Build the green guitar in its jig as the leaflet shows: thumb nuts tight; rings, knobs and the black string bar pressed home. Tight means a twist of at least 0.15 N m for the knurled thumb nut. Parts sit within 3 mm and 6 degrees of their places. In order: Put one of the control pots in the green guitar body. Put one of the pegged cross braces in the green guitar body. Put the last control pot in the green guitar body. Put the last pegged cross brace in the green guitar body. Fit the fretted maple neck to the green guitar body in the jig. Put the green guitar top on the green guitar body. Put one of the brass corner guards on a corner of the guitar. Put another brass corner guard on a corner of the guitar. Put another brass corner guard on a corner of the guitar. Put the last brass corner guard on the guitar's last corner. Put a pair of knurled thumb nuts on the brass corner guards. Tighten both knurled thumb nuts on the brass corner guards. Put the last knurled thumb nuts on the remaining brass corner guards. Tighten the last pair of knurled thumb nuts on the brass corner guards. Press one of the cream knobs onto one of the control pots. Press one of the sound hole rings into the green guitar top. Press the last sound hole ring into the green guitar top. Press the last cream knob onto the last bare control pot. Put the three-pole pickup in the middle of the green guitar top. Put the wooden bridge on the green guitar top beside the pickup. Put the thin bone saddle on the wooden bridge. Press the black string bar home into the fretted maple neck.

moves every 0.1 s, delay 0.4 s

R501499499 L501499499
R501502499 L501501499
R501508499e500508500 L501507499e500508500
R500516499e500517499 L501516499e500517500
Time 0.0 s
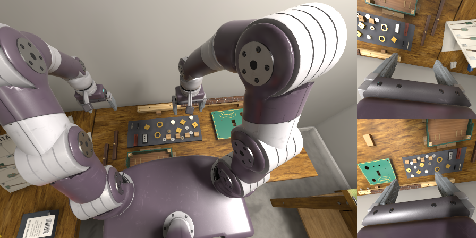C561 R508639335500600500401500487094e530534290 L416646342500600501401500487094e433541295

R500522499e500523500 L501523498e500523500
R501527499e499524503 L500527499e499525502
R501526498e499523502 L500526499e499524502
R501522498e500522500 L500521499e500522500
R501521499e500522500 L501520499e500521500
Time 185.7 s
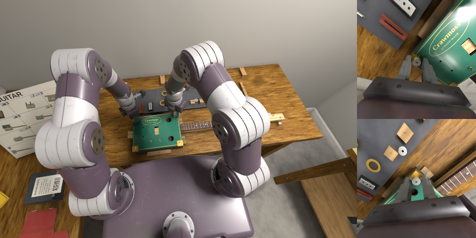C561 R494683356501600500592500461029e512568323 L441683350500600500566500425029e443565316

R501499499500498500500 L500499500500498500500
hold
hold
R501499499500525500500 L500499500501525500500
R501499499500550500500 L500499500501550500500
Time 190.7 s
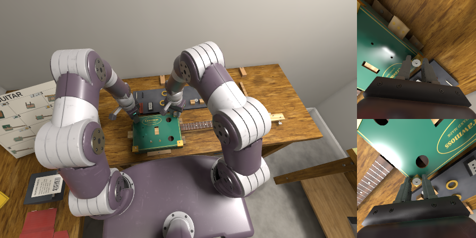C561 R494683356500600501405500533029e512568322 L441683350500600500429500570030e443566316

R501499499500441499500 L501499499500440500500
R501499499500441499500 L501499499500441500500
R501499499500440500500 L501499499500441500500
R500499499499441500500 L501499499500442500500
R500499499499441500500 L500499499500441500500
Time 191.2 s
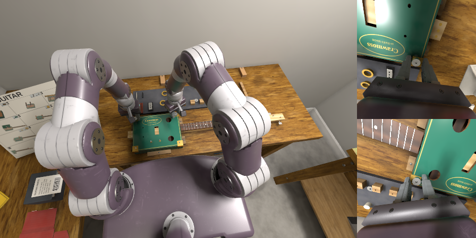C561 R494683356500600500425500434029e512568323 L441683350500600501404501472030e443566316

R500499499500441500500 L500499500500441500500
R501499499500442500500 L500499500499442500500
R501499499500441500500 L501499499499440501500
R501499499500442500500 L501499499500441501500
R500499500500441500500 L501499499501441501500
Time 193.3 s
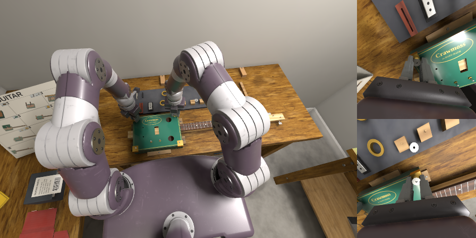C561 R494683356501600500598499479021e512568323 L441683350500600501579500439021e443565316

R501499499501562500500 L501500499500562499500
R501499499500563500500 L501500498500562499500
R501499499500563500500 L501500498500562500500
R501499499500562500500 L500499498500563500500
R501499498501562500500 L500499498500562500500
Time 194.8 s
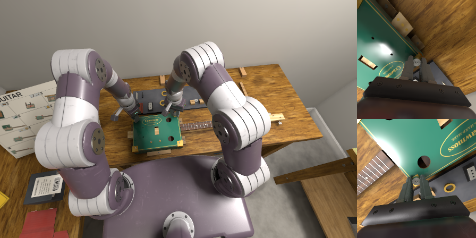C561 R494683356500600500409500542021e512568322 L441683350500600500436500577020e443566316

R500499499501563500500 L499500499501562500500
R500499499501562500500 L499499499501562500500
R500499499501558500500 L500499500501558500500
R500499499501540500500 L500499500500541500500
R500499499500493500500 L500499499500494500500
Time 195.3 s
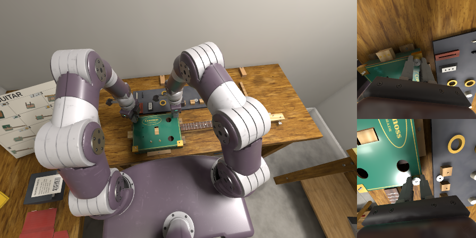C561 R494683356501600500498500600021e512568323 L441683350501600500541500591020e443566316

hold
hold
hold
hold
R501499499500500500510 L500499499500499500510
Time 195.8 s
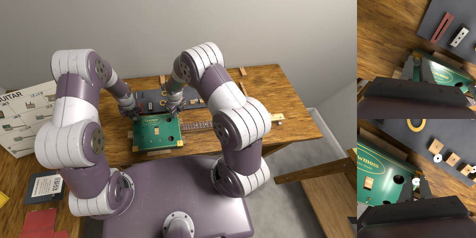C561 R494683356501600500561499579020e512568322 L441683350501600500589499545020e443566316

hold
hold
hold
R500499499500497500500 L501499499500497500500
R500499499500478500500 L501499499500478500500
R500499499500455500500 L501499499500456501500
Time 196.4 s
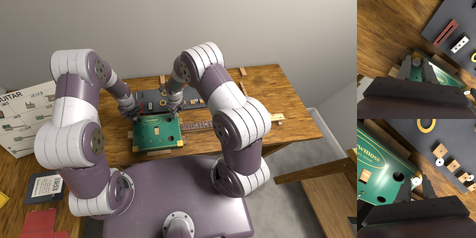C561 R494683356501600500554500584029e512568322 L441683350501600500585499553030e443566316

R501499499500443500500 L500499499500443501500
R501500499500440501500 L500499499500440501500
R500500499500439501500 L500499499500439500500
R500499499500442500470 L501499499500442500470
R500499499500461500500 L501500499500461501500
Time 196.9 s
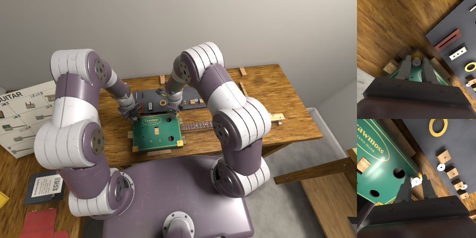C561 R494683356501600500525500597029e512568322 L441683350501600500564499577030e443566316

L501500499500483501500
R501499499
R501499499500500500500
hold
hold
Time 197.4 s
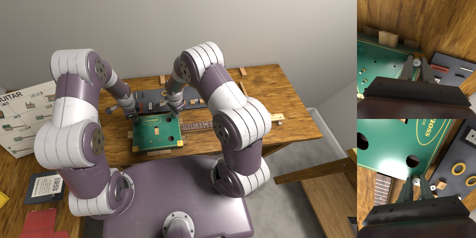C561 R494683356500600501434499575021e512568322 L441683350500600501473499596021e443566315

R501499499500518500500 L500499499500519500500
R501499499500536500500 L500499499500537499500
R501499499500545500500 L501499499500545499500
R501499499500546500500 L501499499500545500500
R501499499500545500500 L501499499500545500500
R501499499500542500500 L501499499500543500500
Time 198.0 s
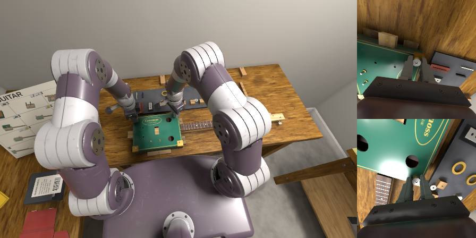C561 R494683356500600501445499584021e512568322 L441683350500600501486499599022e443566316

R501499499500528500500 L500499499501528500500
R500499499 L500499499501512500500
hold
R500499499500501500500
hold
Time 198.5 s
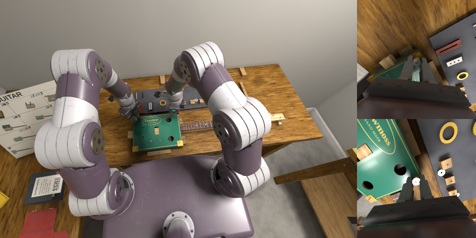C561 R494683356500600500518500598020e512568322 L441683350500600500559500581022e443566316

hold
R500499499500501500511 L500499499500500500510
hold
hold
hold
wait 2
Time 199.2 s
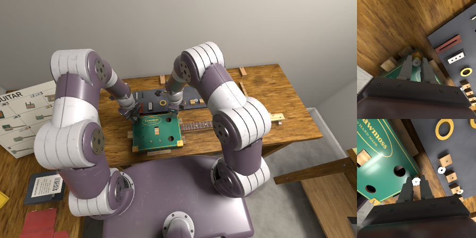C561 R494683356500600500523500597031e512568322 L441683350500600501562499578031e443566316

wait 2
R501489500 L500488499
R503480501501499500500 L498477498
R509480507501497500500 L491474496
R517488514500494500500 L484478495
R528495525499491500500 L485487497499500500500
R537498535500488500505 L490496499
R543500539500487500500 L495500499499500501500
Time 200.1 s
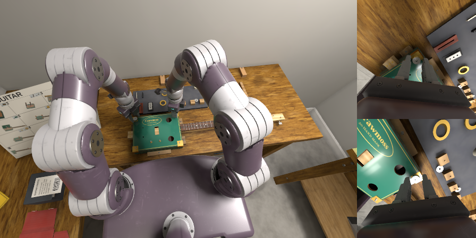C562 R494679356500600500523500597031e513565321 L441679350500600501562499578031e443562313

R544500539500487500500
R540500534500488500500
R534500529501489499500
R526506522501492499500
R518512515501494500500
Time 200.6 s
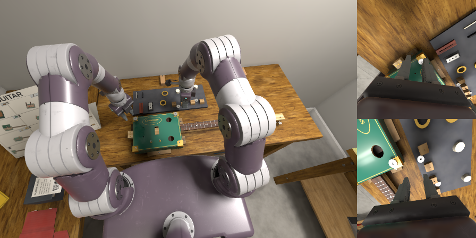C561 R509676371500600500506500600036e523567327 L434673349500600500562500578031e440559310

R510518508
R505518504
R501512501501499499500
R500504499 L500499499
hold
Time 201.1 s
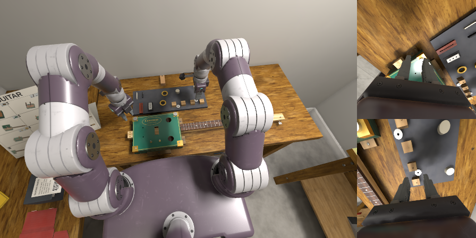C561 R525679384499600499489501599036e532574335 L434673348500600500562500578031e440558310

hold
hold
hold
hold
hold
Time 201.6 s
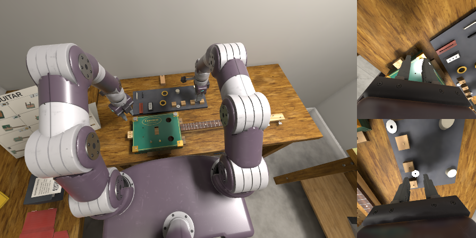C561 R526684386500600500487500599036e532578337 L434673348500600500562500578031e440559310

hold
R500500499
R499502498
R498504498500501500500
R497505497
R498505498
R499505498
R500505499
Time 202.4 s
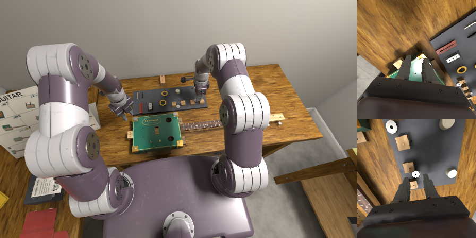C561 R526685386500600500487500599036e532578337 L434673349500600500562500578031e440559310

R500505499
R500505499
R500505499
R501505499
R501505499
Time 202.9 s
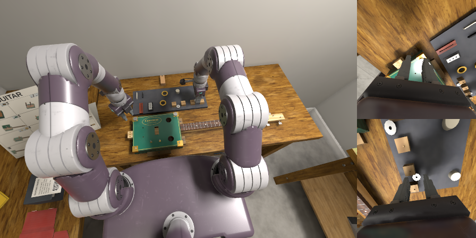C561 R525688385500600500488500599036e532580338 L434673349500600500562500578031e440559310

R500505499
R500505499
hold
hold
hold
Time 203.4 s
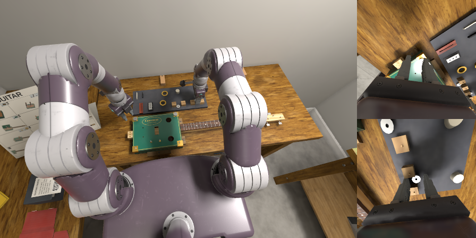C561 R525691385500600500488500599036e532583339 L434673349500600500562500578031e440559310

R500499499500500500464
hold
hold
hold
hold
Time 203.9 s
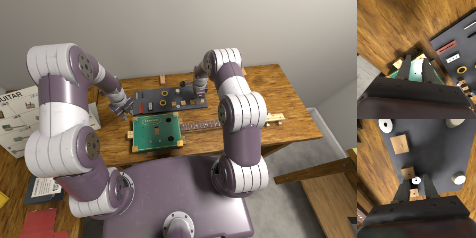C561 R525692385500600500488500599034e531584339 L434673349500600500562500578031e440559310

hold
R500491499
R500482499500499500500
R501465498500496500500
R502453496500492500500
R505457493499484500500
R507472490499475500500
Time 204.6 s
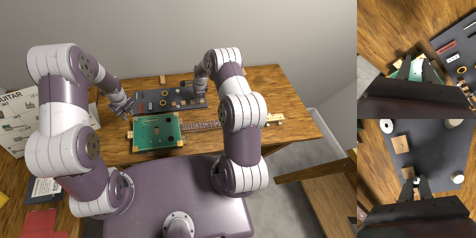C562 R525690385500600500488500599020e531583339 L434673348500600500562500578031e440559310

R510486488499466500500
R511494487499461500500
R512499485499459500500
R511499484500458500500
R511499485500458500500
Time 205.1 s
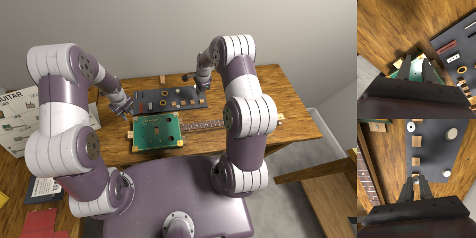C561 R527673383500600501460499592020e533569333 L434673349500600500562500578031e440559310

R511499485499459500500
R512499485499459500500
R511499485500458500500 L501499500500500500505
R511499485500458500500 L504499501500499500500
R511498485500458500500 L509500502500497500500
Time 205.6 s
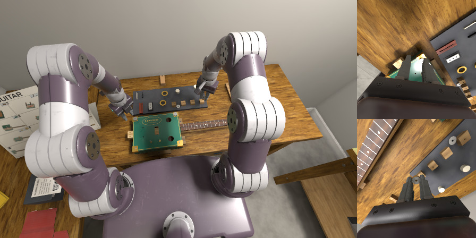C561 R533672375500600500409500540020e536565329 L434673349500600500562500578031e440559310

R512499485500458500500 L522501508500492500500
R512499485500459500500 L536501514501487500500
R512499486500458500500 L550501520501482500500
R511499485500458499500 L559501524500479500500
R511499485500458499500 L564502526500477500500
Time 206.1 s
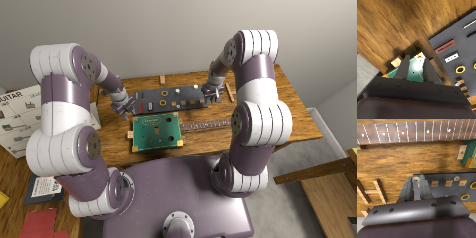C561 R539672368499600500406499466020e540561325 L437673350500600500560500580036e441559311

R511499485499459500500 L564503526501477500500
R511499485500458500500 L563503526501477499500
R511499484500458500500 L561502524501478499500
R510499485500458500500 L554502521501481499500
R510499485500458500500 L547502519501484499500
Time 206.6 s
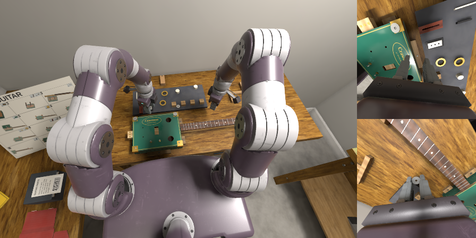C561 R545672361500600500454500411020e543558321 L465674361499600500529501596036e455564316

R510499485500458500500 L536504515501487499500
R511498485500458500500 L525507510501491499500
R510498485500460499500 L513512505501495499500
R509499486500462499500 L505514502
R508499488500466500500 L501510500500499499500
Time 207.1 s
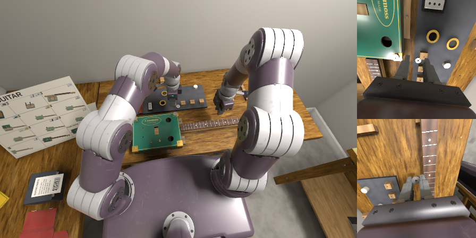C561 R550672353499600500528501404020e546556318 L493676373499600500495500600036e471576321

R507499490500472500500
R505499492500479500500
R503499494500486500500
R501499496500492500500
R500499497500496499500
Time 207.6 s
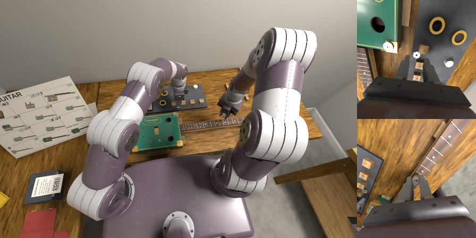C561 R556672347499600500581501442020e549554314 L498681375500600500488500599036e476583324

hold
R499499499500500500500
hold
hold
hold
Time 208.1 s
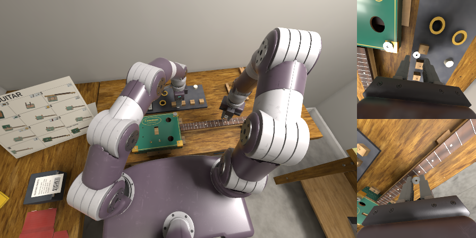C561 R557672345500600500591500459020e550554313 L498681375500600500488500599036e476584324

hold
hold
R498498499 L498499499
R497498499
hold
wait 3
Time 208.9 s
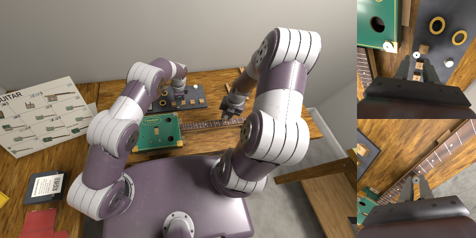C561 R557672345500600500591500458020e550554313 L498681375500600500488500599036e476584324

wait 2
L500500498
L501502499
L501504499
L502504499
L501504499
L500504499
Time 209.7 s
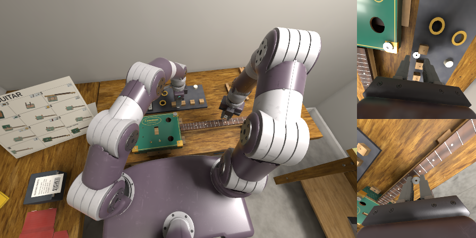C561 R557672345500600500591500458020e550554313 L498682375500600500488500599036e476584324

L499505499
L499505499
L499505499
L499505499
L499505499
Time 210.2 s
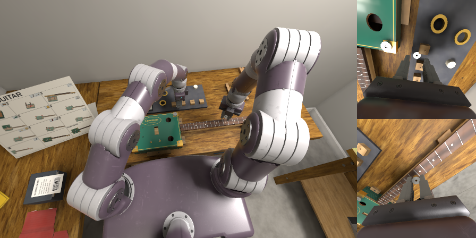C561 R557672345500600500591500458020e550554313 L499684375500600500488500599036e476586324

L499505499
L500505499
L500505498
L499505498
L499505499
